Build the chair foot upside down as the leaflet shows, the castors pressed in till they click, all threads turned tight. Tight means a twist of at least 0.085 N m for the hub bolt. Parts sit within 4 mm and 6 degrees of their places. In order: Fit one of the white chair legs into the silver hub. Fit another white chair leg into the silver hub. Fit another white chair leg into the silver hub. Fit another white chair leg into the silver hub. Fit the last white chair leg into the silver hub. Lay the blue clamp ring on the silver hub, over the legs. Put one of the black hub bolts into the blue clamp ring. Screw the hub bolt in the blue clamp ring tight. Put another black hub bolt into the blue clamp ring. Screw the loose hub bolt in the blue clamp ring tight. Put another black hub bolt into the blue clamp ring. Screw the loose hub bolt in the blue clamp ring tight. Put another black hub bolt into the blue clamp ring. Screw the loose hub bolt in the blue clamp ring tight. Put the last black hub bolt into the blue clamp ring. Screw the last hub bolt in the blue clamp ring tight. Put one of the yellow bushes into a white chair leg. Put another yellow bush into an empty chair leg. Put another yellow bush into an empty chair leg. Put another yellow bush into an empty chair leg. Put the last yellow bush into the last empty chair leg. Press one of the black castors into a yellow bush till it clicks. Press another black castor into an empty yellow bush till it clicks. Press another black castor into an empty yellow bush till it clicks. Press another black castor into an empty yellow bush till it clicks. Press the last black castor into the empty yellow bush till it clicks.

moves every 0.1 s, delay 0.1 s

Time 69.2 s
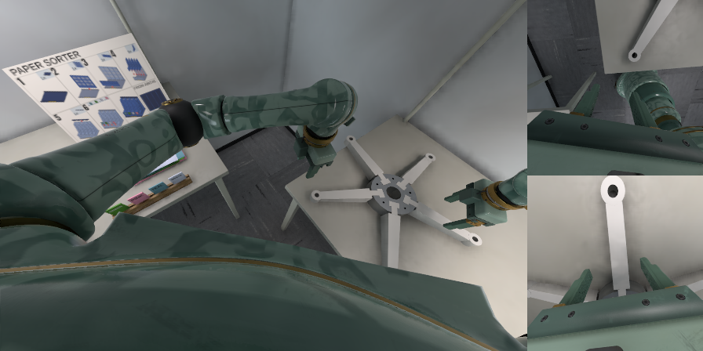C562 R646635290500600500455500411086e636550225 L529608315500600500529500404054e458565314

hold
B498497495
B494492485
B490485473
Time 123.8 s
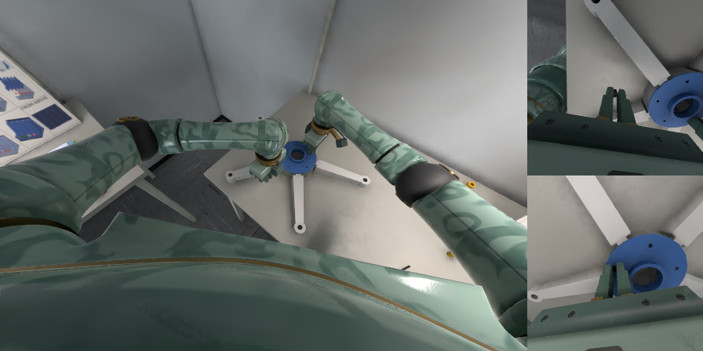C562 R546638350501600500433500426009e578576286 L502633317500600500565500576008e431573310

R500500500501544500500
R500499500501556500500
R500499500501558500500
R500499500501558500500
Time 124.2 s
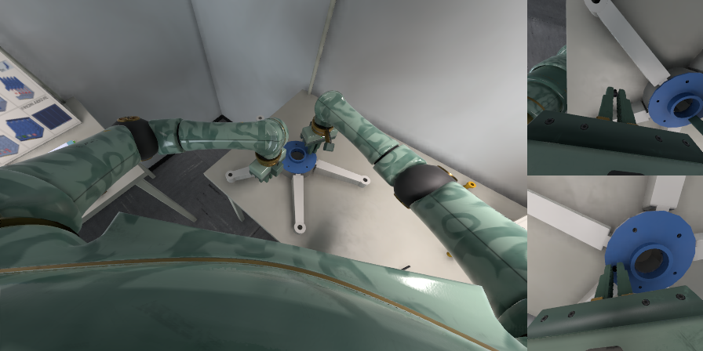C562 R546638350501600500401501489009e578577285 L502633317500600500565500576008e431573310

R500499500501557500500
R500499500501557500500
R500499500500558501500
R499499500500558501500
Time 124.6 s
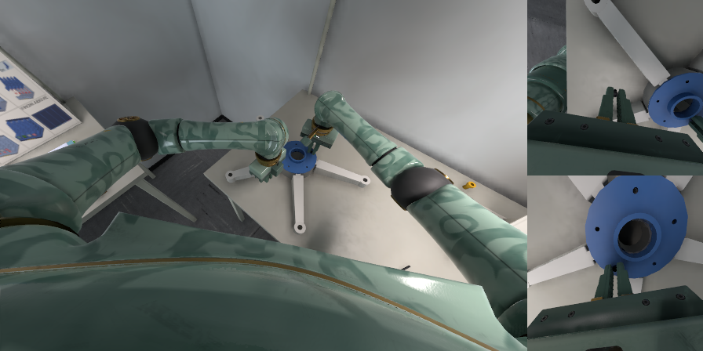C562 R546638350501600500418500558009e577578284 L502633317500600500565500576008e431573310

R499499500501558500500
R499499500501557500500e500501500
R500499500501557500500
R500499500500557501500
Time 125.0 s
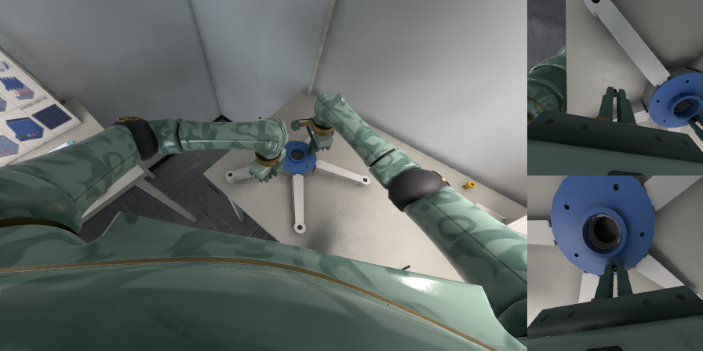C562 R546638350501600500498500600009e576579284 L502632317500600500565500576008e431573310

R499499500501558501500
R499499500501558500500
R499499500500557500500
R499499500501558501500
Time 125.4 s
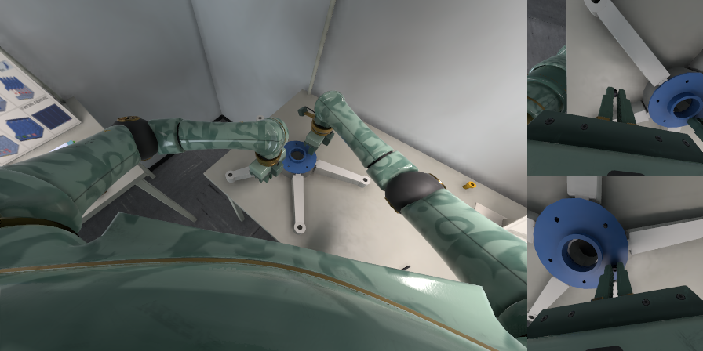C562 R546638350501600500573499568009e574580283 L502632317500600500565500576008e430573310

R499499501501558501500
R499499501501557501500
R499499501501558500500
R499499501501558500500
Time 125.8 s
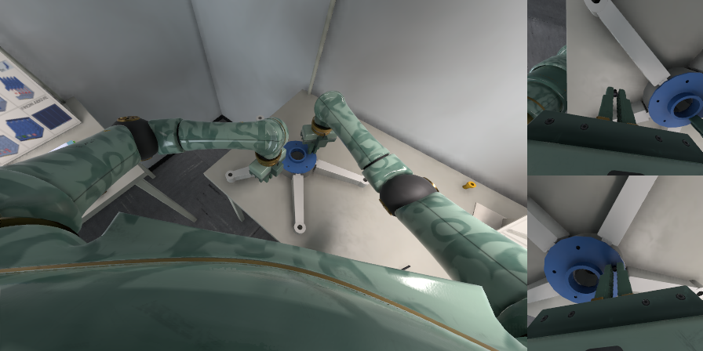C562 R546638350501600500600499491008e572582282 L502632317500600500565500576008e431573311

R499499501501558501500
R500499501501558501500
R500499501501558501500
R499499501501557500500e494503498
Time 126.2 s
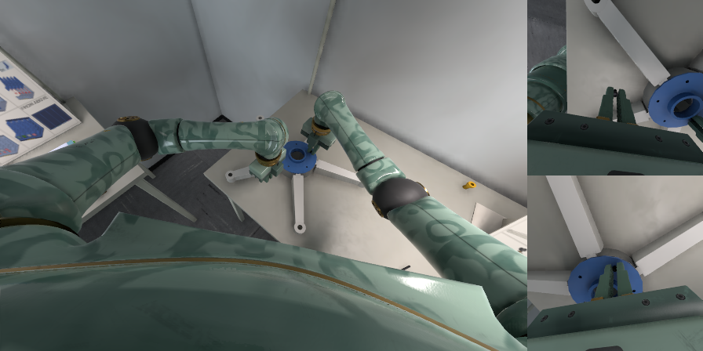C562 R546639350500600500560499420008e569584281 L502632317500600500565500576008e431573311

R499499501501558500500
R499499501501557500500
R499499501501553501500
R500498501502534500500
